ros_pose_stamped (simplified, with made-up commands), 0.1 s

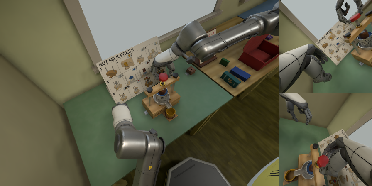R 599 34 273, -6 -3 -100, 58 81 -6, 39, tips 13 19 134, 26 74 136, 6 74 135, -11 47 60. L 512 287 232, 31 3 -95, -94 16 -30, 44, tips 14 -21 134, 26 -81 135, 7 -81 136, -11 -43 71. Base. Camera 238 307 789, 53 -20 -83, -46 -89 -7
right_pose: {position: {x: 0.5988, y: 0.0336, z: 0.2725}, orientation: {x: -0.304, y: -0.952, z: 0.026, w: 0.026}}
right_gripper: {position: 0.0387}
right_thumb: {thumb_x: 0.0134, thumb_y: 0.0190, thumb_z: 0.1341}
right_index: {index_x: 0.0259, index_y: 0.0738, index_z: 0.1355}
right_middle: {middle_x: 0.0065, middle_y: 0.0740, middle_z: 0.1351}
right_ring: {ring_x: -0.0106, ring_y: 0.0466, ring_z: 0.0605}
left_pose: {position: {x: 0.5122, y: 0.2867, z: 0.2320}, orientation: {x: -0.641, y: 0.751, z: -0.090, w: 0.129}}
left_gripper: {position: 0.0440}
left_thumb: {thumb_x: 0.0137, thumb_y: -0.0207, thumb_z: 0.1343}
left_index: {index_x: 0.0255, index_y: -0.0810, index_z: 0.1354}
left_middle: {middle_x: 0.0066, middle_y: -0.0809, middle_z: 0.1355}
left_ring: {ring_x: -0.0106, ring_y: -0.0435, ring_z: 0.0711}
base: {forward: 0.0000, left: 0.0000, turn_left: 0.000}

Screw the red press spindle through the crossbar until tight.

right_pose: {position: {x: 0.5988, y: 0.0338, z: 0.2670}, orientation: {x: -0.304, y: -0.952, z: 0.026, w: 0.026}}
right_gripper: {position: 0.0240}
right_thumb: {thumb_x: 0.0124, thumb_y: 0.0450, thumb_z: 0.1281}
right_index: {index_x: 0.0244, index_y: 0.0598, index_z: 0.1314}
right_middle: {middle_x: 0.0063, middle_y: 0.0622, middle_z: 0.1310}
left_pose: {position: {x: 0.5121, y: 0.2865, z: 0.2321}, orientation: {x: -0.641, y: 0.751, z: -0.089, w: 0.130}}
left_gripper: {position: 0.0444}
left_thumb: {thumb_x: 0.0134, thumb_y: -0.0209, thumb_z: 0.1343}
left_index: {index_x: 0.0256, index_y: -0.0811, index_z: 0.1358}
left_middle: {middle_x: 0.0066, middle_y: -0.0808, middle_z: 0.1355}
base: {forward: -0.0002, left: 0.0001, turn_left: 0.000}
